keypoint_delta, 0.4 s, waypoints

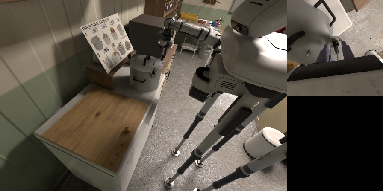R 186 451 916, 0 100 0, 73 0 68, 42. Base. Camera 1528, 6 69 72, 100 -9 0

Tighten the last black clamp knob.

R493500533512500490489500509
